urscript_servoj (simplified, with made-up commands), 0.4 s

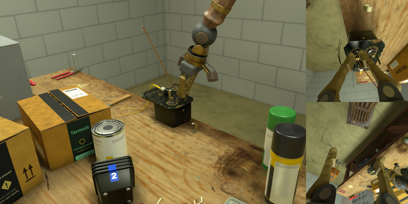R joints 130 11 80 98 128 84 -99, 363 21 379, 0 0 -100, 0 100 0, 100. L joints 123 19 5 93 -15 -11 -17, 563 300 105, 34 -10 -94, 27 96 -1, 9. Torso joints 459. Camera 322 1119 468, 36 -83 -42, -93 -37 -6
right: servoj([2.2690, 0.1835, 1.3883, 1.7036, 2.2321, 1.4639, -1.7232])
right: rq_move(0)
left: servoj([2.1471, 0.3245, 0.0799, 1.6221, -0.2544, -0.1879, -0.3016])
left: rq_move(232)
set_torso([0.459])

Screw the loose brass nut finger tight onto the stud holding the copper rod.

right: servoj([2.2701, 0.1840, 1.3892, 1.7027, 2.2332, 1.4656, -1.7241])
left: servoj([2.0364, 0.5869, 0.3508, 1.4343, -0.4388, -0.5235, -0.9338])
left: rq_move(235)
